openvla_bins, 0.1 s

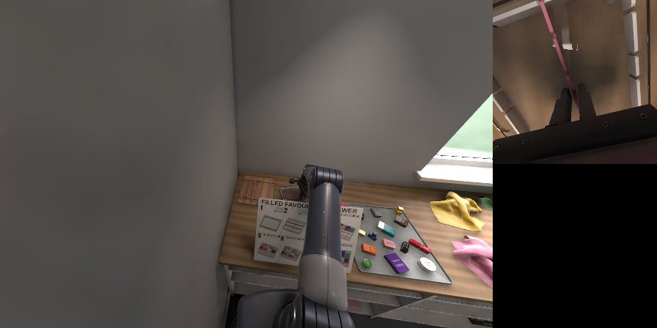R 339 210 1009, 0 76 64, -13 -64 76, 13. Base. Camera 825, 0 -77 -64

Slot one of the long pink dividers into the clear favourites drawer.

128 122 123 128 128 128 31 128 128 128
